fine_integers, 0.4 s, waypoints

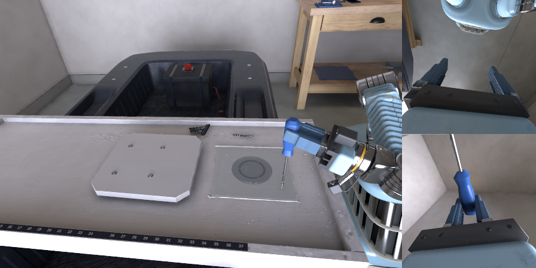R 451 -641 961, -36 -91 20, 93 -37 0, 29. L 311 -31 961, 0 0 -100, 0 100 0, 94. Camera 925 -758 1298, -80 -14 -59, -13 99 -7
45058,-64090,96141,13018,8852,-15997,2874,31122,-3101,96143,-10,-31394,-12,9400

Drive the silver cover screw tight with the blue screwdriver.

44936,-64084,95937,11044,10462,-13426,0,31127,-3182,96141,-10,-31407,-7,9400
